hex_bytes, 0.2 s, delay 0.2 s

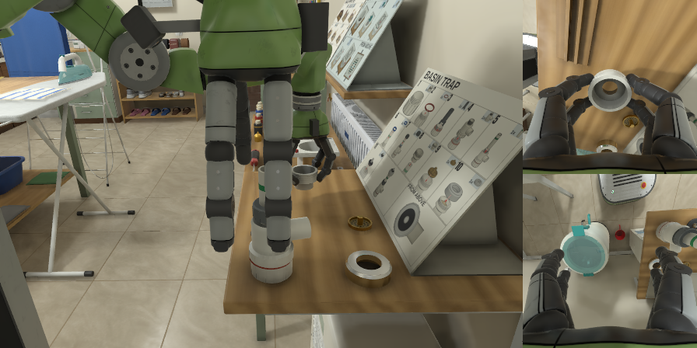R -7 129 278, 0 100 0, 5 0 100, 126, tips 18 -74 147, 18 74 147, -18 74 147, -18 -74 147. L 84 328 743, -1 100 0, 95 1 30, 43, tips 20 29 145, 18 -30 146, -18 -28 145, -18 27 145. Base. Camera 394, -1 40 92, 100 3 0

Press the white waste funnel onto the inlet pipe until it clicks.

8008008008008008000008008008008008008008008008008008008006A76B16BA82482659DC68800800800800800800800800800800800800800800800
